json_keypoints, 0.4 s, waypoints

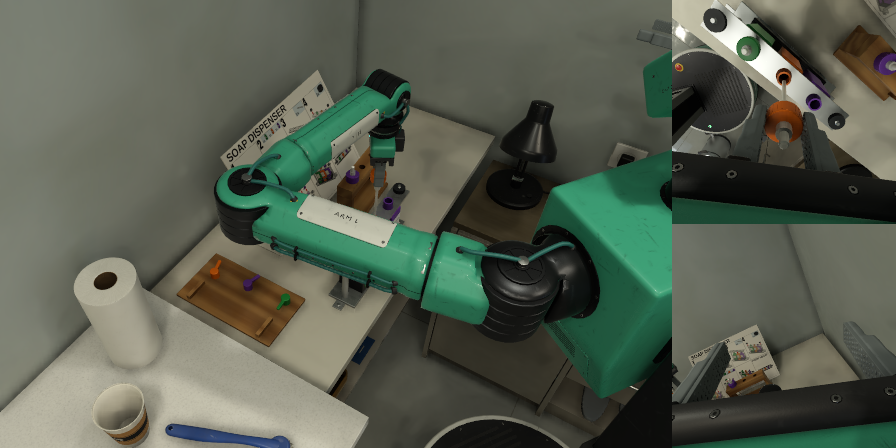R 500 -387 531, 89 46 -7, 43 -87 -22, 110. L 543 207 297, 0 1 -100, 91 -41 0, 33. Base. Camera -261 656 1136, 62 -27 -74, -39 -92 1
{"right": {"points": [393.6, -442.3, 539.3, 471.9, -330.6, 544.9, 528.2, -444.3, 516.7]}, "left": {"points": [542.8, 206.0, 416.9, 567.2, 196.0, 296.9, 519.0, 217.6, 296.9]}, "base": [0.0, 0.0, 0.000]}

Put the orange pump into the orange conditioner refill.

{"right": {"points": [392.7, -441.8, 539.6, 470.9, -330.1, 545.3, 527.3, -443.8, 517.1]}, "left": {"points": [542.1, 207.8, 330.7, 562.4, 198.6, 210.9, 523.2, 216.1, 210.6]}}
